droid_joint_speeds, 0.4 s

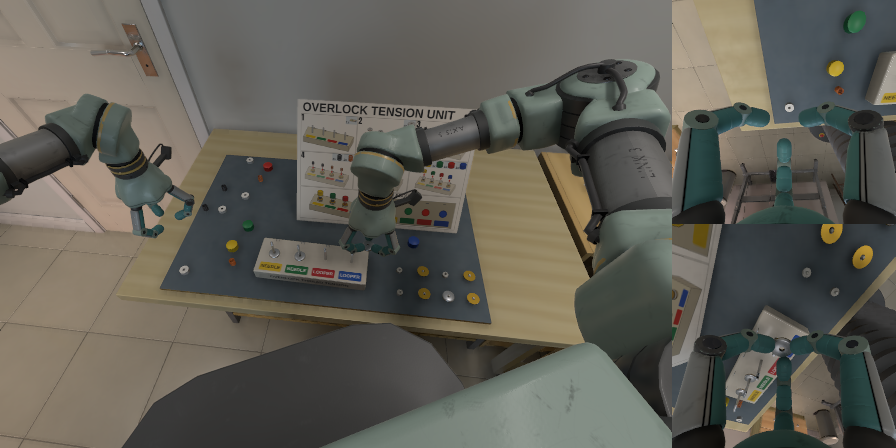R joints 90 43 -113 114 -123 82 75, 435 -210 109, 0 0 -100, -90 43 0, 19, tips 0 -20 133, 14 8 132, -15 9 133. L joints 86 25 -99 66 -118 94 -77, 613 185 141, 0 0 -100, 0 -100 0, 36, tips 0 26 133, 23 -13 133, -22 -13 133. Torso joints 397. Base. Head -18 51. Camera 99 -25 666, 59 -20 -79, -32 -95 0

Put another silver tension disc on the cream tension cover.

[-0.09, -0.45, 0.09, -0.37, 0.08, 0.00, 0.10, 0.97, 0.000, 0.000, 0.000, 0.000, 0.000, 0.000, 0.000, 0.000, 0.000, 0.00, 0.00, 0.00, 0.00, 0.00, 0.00, 0.01, 0.75, 0.000, 0.000, 0.000, 0.000, 0.000, 0.000, 0.000, 0.000, 0.000, 0.003, 0.000, 0.000, 0.000, 0.00, 0.00]
